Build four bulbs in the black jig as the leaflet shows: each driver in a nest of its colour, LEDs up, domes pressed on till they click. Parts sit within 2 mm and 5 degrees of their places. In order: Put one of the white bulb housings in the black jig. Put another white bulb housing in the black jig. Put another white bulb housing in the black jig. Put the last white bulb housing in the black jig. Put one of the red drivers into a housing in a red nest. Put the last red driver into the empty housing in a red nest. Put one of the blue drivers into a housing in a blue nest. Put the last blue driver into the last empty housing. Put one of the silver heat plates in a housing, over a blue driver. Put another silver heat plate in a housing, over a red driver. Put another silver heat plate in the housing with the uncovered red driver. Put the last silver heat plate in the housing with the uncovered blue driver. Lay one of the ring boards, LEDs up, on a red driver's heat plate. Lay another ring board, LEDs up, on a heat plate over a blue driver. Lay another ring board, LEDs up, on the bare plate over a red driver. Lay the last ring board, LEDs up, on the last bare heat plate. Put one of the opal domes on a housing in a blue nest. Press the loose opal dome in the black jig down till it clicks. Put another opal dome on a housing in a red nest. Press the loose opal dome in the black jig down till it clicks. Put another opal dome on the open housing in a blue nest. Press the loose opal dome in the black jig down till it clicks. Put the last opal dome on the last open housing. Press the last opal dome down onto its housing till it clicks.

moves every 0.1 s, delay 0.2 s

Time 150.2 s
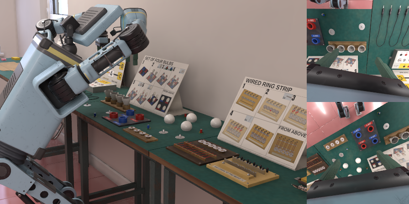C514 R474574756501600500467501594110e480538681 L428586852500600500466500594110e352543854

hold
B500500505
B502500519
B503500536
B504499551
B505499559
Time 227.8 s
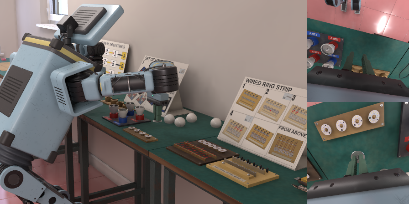C514 R503634725500600500447500585008e510572647 L425617799500600499446501584032e371580847

R461489531e499487543 L479507519500500501500
R461489531e497487543 L490508510
R461490531e494488544 L496504503
R461491531
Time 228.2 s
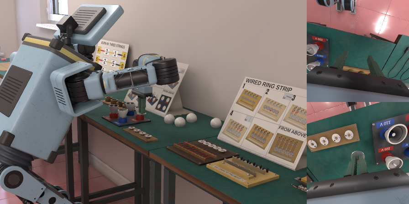C514 R485629739501600500447501585008e511568664 L413618810500600500446500584060e350582849

R462493530 L500500500
R468497525
R479505517
R489507509500500501500
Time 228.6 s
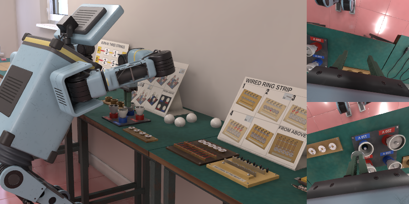C514 R468625753501600500447501585008e508563684 L412619810500600500446500584060e348582849

R496504503
hold
hold
R501503499
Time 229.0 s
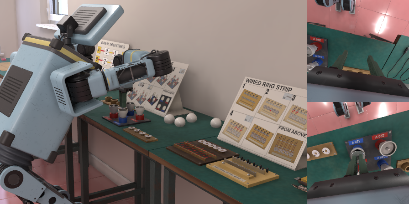C514 R464627756500600500447500585008e506564692 L412619810500600500446500584060e348582849

R501506499
R500506500
R500504500
hold
hold
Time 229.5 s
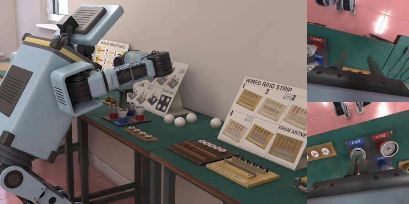C514 R464629756500600500447500585008e506565692 L413619810500600500446500584060e348582849

hold
R500503500
R500505500e499498501
R500506500e500499500
R500506500
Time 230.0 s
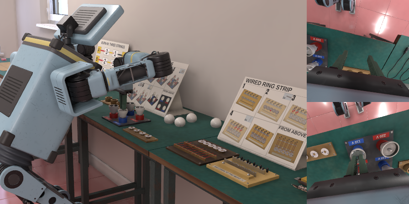C514 R464630756500600500447500585008e506566692 L412619810500600500446500584060e348582849

hold
hold
hold
R500500500500500500510
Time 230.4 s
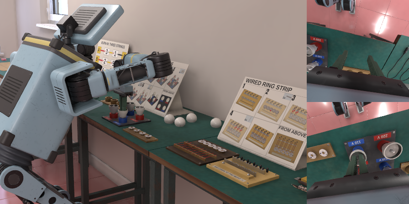C514 R464633756500600500447500585008e506566692 L412619810500600500446500584060e348582849

R500500500500500500506
hold
hold
R500493500
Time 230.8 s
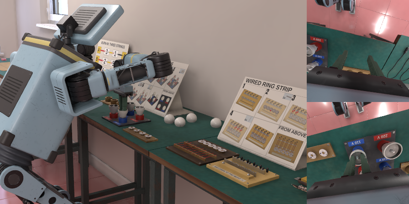C514 R464633756500600500447500585014e506566692 L412619810500600500446500584060e348582849

R501482499
R506480488
R514489470
R520498458500500500526
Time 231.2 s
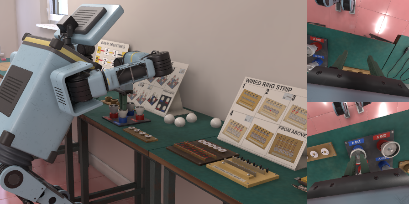C514 R464629756500600500447500585014e506564691 L412619810500600500446500584060e348582849

R522503454e509502449
R522506455
R521508455
R522509455
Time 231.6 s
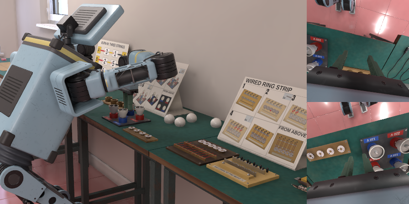C514 R472627739500600500447500585034e510564672 L413619810500600500446500584060e348582849

R522510455
R521512456e491513445
R519515459e487511450
R515517468500500499500 Le499497500
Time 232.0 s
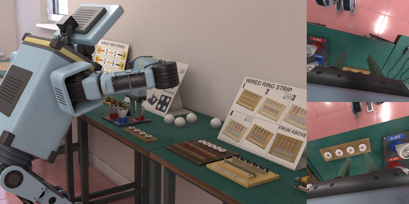C514 R481630719500600500447500585040e510570647 L412619810500600500446500584060e348582849

R509518481
R504515493
hold
R500501500
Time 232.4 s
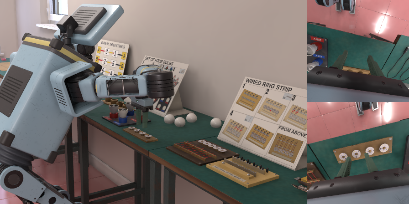C514 R488638705500600501447500585040e505574630 L413618810500600500446500584060e348581849

L500500500
hold
R501503500
R501509500
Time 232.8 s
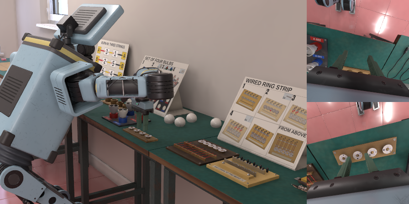C514 R488640705500600500447500585040e505575630 L412619810500600500446500584060e348581849

R501512500
R501509500
R500505500
R500503500
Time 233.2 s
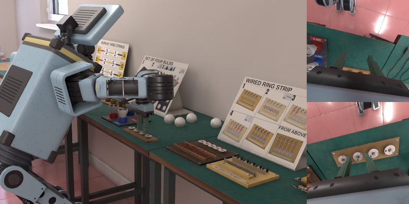C514 R488643705500600500447500585040e505577630 L413619810500600500446500584060e348581849

R500502500
hold
hold
R500500500500500500486
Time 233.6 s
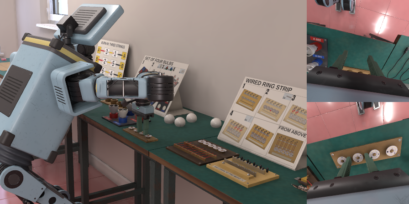C514 R489645705500600500447500585040e505578630 L413619810500600500446500584060e348581849

hold
hold
hold
hold
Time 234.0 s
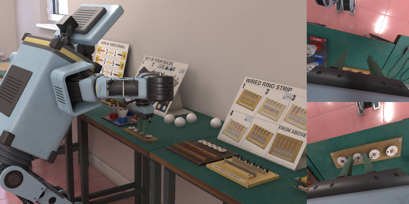C514 R489645705500600500447500585030e505578630 L413619810500600500446500584060e348581849

R500500500500500500494
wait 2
R500489501
R499478504
R498476519
R498480536
R497485544
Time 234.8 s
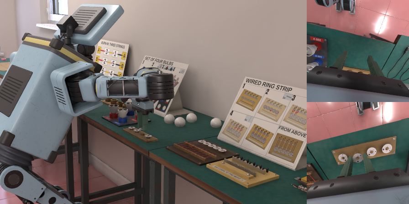C514 R488638706500600500447500585030e505576630 L413619810500600500446500584060e348581849

R497487546
R497489546
R496490546e502488548
R496490546
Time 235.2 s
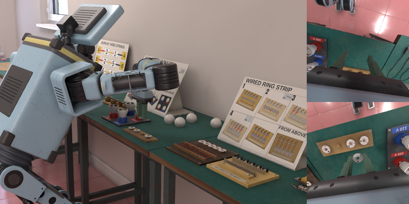C514 R487632726500600500447501585030e511570650 L413619810500600500446500584060e348581849

R497490546
R497491546
R497492546
R497494545
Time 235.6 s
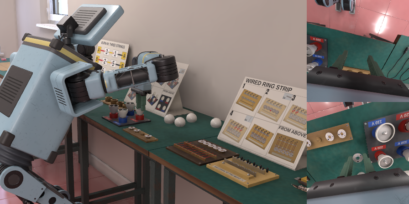C514 R486627747500600499447501585030e511566671 L412619810500600500446500584060e348582849

R497496542e488497540
R497503531
R499508518
R500507508
